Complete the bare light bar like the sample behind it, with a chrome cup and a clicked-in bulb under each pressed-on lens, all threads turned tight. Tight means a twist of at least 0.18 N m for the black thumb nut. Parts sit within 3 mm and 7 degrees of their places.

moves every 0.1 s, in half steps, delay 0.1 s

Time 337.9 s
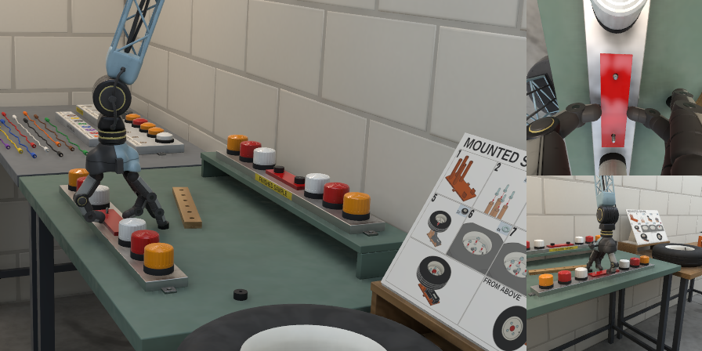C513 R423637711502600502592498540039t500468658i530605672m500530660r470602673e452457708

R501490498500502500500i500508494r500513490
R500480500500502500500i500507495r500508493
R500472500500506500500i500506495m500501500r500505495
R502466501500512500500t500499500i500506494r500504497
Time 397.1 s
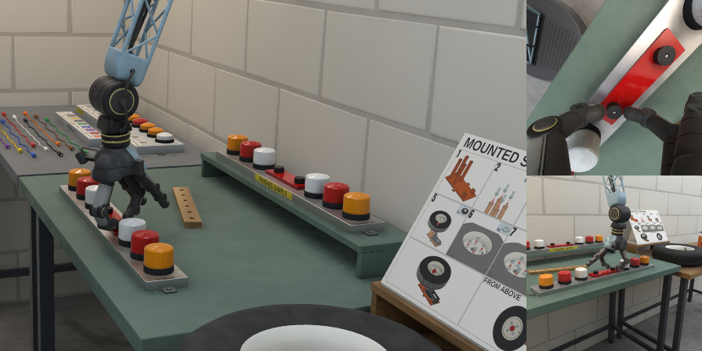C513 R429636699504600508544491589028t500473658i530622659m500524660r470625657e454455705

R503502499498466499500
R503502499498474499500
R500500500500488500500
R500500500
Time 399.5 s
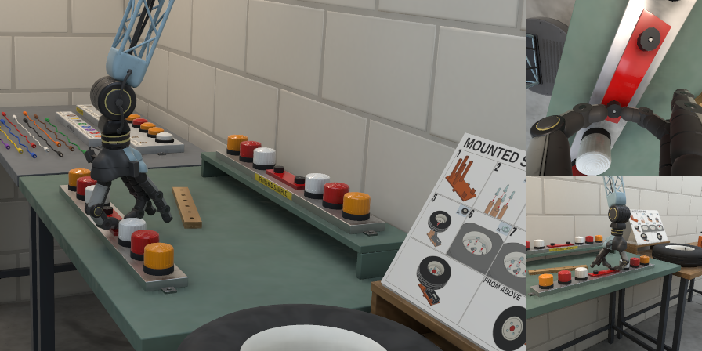C513 R429636698506600506570492571019t500478658i530604673m500520659r470601674e457456701

R499502502500514500500m500473484
R500500500500500500500r500498500
hold
Rr500498501
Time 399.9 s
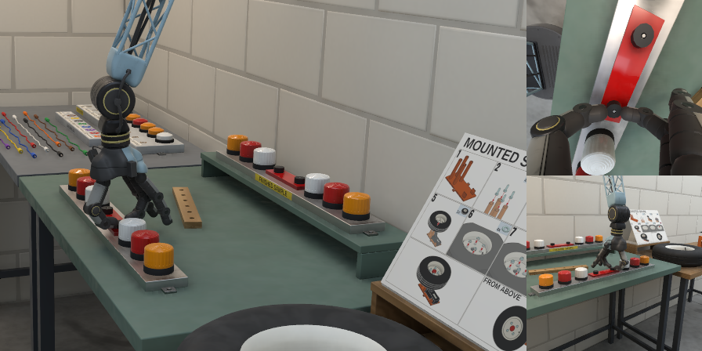C513 R429636698506600505574492567019t500478658i530603674m500520659r470597675e458456701

R500500500500500500500
hold
hold
R499502502500512500500
R499502502502526501500t500517489m500474485
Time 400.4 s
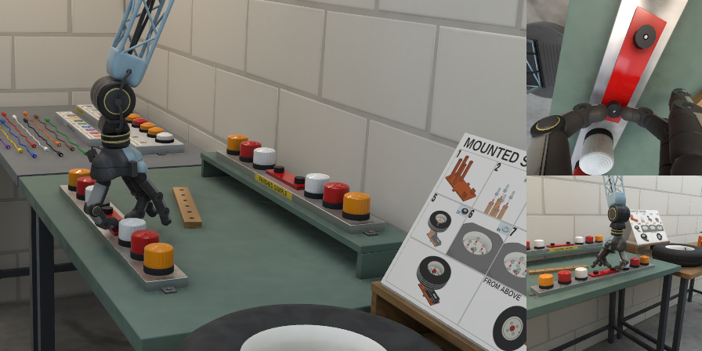C513 R429636698506600506573492568019t500478658i530603674m500520659r470595676e458456701

R499502502502522501500
hold
hold
R499502502501516503500
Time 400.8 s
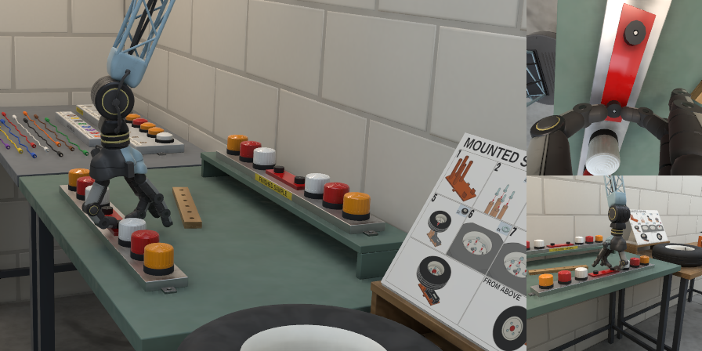C513 R429636698507600506581491558019t500478658i530603674m500520659r470595676e459457698

R499502502501528503500
R499502502501522503500
hold
R499502504500504500500m500475486
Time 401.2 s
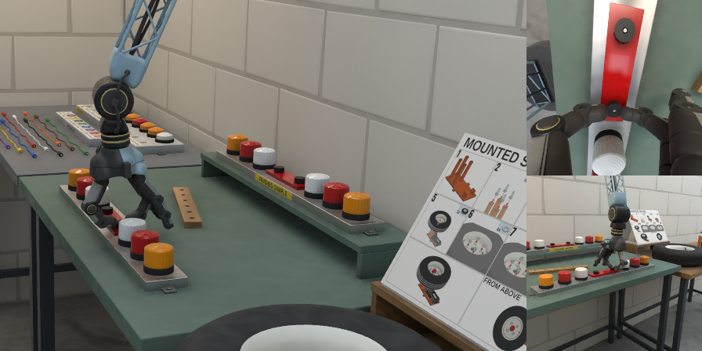C513 R429636698506600506588492547018t500478658i530603674m500519659r470595676e462457694

hold
Rm500476487
hold
R499502504500504500500
R499502504502516501500
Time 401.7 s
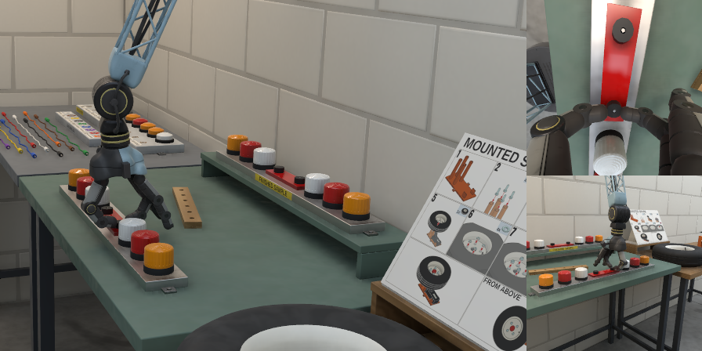C513 R429636698506600506588492547018t500478658i530603674m500519659r470595676e462457695

R499504502501526503500
R501504503501520503500
hold
hold
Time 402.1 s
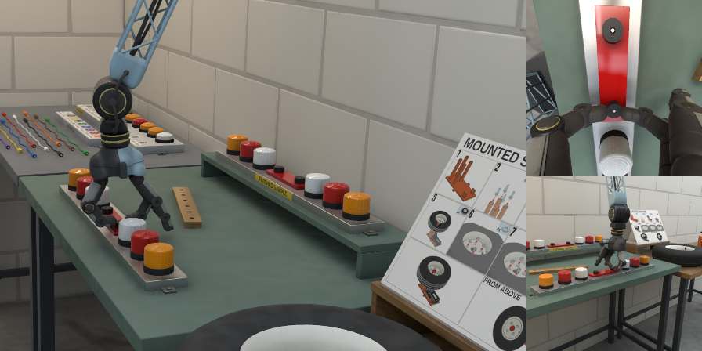C513 R429636698506600506593492536018t500478658i530603674m500519659r470595676e464458692

R500500500500500500500
hold
hold
hold
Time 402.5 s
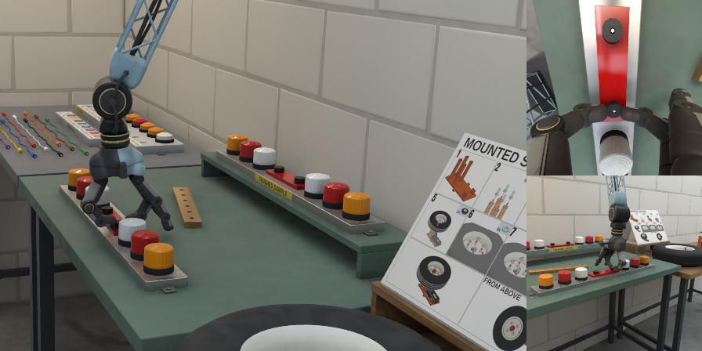C513 R429636698506600506593492536018t500478658i530603674m500519659r470595676e464458692

R499502502500504500500t500514492m500479490
R501504503500506500500t500506497i500502499m500491497
R501504503500506500500t500499500i500501500m500499500
R501504503500506500500m500501500
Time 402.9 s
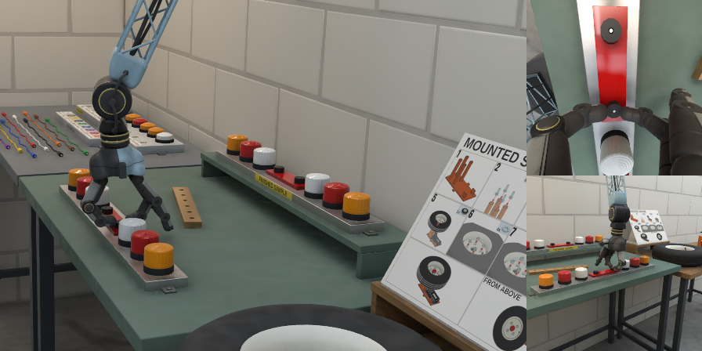C513 R429636698507600506594492534018t500478658i530603674m500519659r470595676e464458692

Rt500499500
R500502500499504502500t500499500i500499500m500501500
R500502500t500498500i500502499m500502500r500504498
R500500500500504500500t500494500i500507496m500506501r500510495
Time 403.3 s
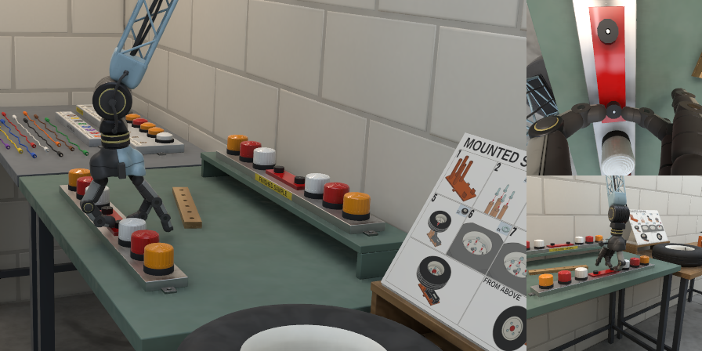C513 R429636699506600505595493532022t500476658i530602674m500521659r470595676e464458691

R500492500t500489502i500514490m500511501r500517491
R500482500t500487500i500514490m500513501r500518489
R500466500t500488504i500509493m500512505r500518487
R500450500500498500500t500489508i500508494m500511509r500513490
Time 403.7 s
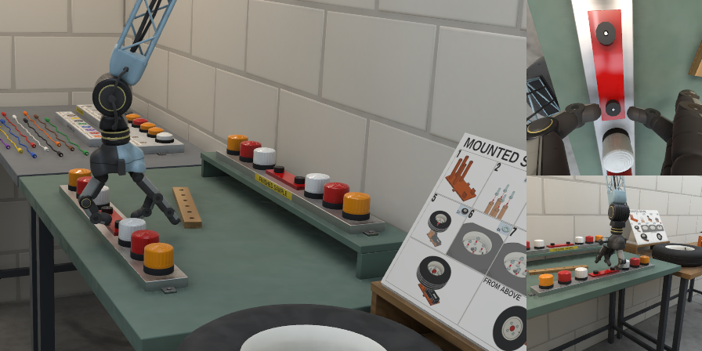C513 R429633699506600505595492530043t500466658i530613667m500532660r470612667e464456691

R500434500497494503500t500491513i500505496m500510514r500509492
R498426499494488505500t500489515i500505496m500508513r500505496
R500428500494486506500t500489511i500505496m500510509
R499438502494488506500t500489505i500505496m500511504
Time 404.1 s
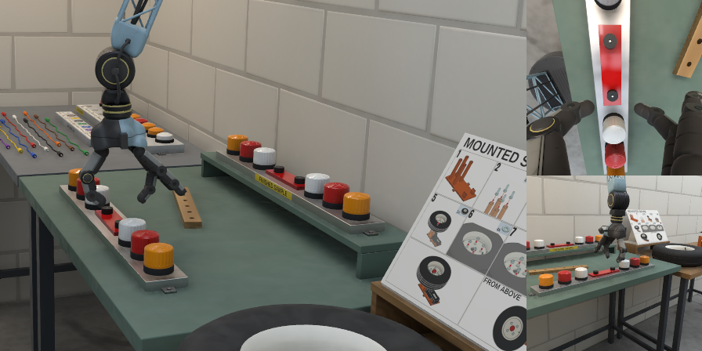C513 R429617699503600503593496538073t500451675i530619662m500547677r470625657e459437694

R500450500494490505500t500492501i500505496
R498460499497492503500i500504496
R500472500497496503500
R500484500497498501500
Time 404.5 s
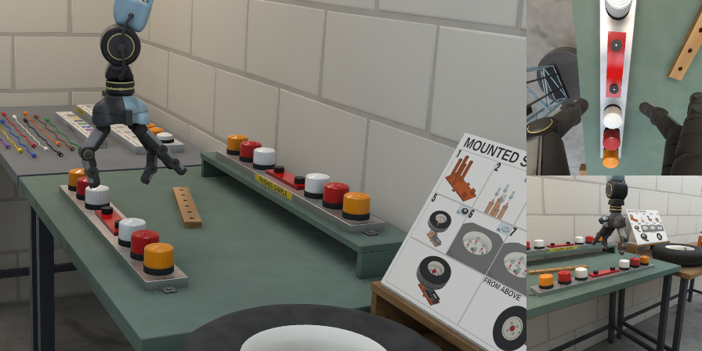C513 R429608698501600501590499543089t500442676i530623659m500555678r470625657e454427697

R500494500
R500498500
hold
hold
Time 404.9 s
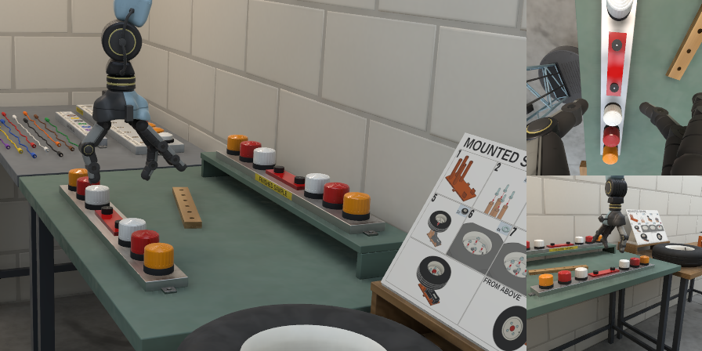C513 R429607698500600500590500543089t500443676i530624657m500555678r470625657e452425698

hold
hold
hold
hold
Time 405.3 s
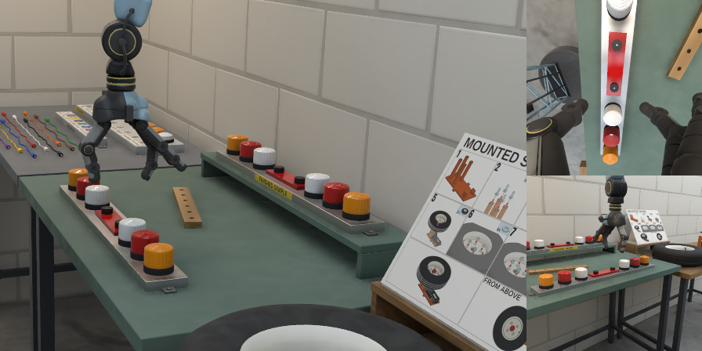C513 R429607698500600500590500543089t500443676i530624657m500555678r470625657e452425698

hold
hold
hold
